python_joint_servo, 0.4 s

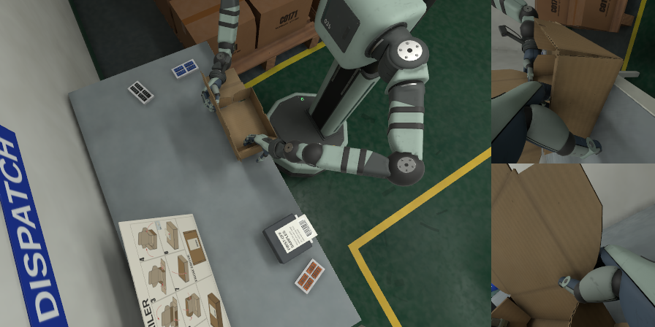R joints 72 34 47 84 -53 0 -15, 537 -32 74, 5 100 -7, 100 -4 5, 0, tips 18 41 102, 20 50 105, 5 49 105, -9 47 102. L joints 78 63 79 111 26 1 -150, 484 174 34, 51 -1 -86, 1 100 -1, 62, tips 13 -6 106, 18 -81 106, 4 -82 106, -11 -77 102. Torso joints 722. Base. Camera 691 459 977, -16 -26 -95, -89 45 3
right.servo_j([1.250, 0.597, 0.819, 1.462, -0.927, 0.007, -0.264])
right.gripper.move(0.000)
right.move_thumb(0.018, 0.041, 0.102)
right.move_index(0.020, 0.050, 0.105)
right.move_middle(0.005, 0.049, 0.105)
right.move_ring(-0.009, 0.047, 0.102)
left.servo_j([1.368, 1.100, 1.377, 1.944, 0.450, 0.024, -2.620])
left.gripper.move(0.062)
left.move_thumb(0.013, -0.006, 0.106)
left.move_index(0.018, -0.081, 0.106)
left.move_middle(0.004, -0.082, 0.106)
left.move_ring(-0.011, -0.077, 0.102)
torso.move(0.722)
base.move(0.000, 0.000, 0.000)

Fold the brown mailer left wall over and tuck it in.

right.servo_j([1.243, 0.595, 0.814, 1.455, -0.913, 0.003, -0.254])
right.move_thumb(0.017, 0.071, 0.081)
right.move_index(0.016, 0.029, 0.094)
right.move_middle(0.004, 0.036, 0.099)
right.move_ring(-0.009, 0.041, 0.100)
left.servo_j([1.398, 1.045, 1.376, 1.871, 0.524, -0.051, -2.549])
left.gripper.move(0.059)
left.move_index(0.018, -0.077, 0.107)
left.move_middle(0.004, -0.081, 0.106)
left.move_ring(-0.011, -0.076, 0.102)
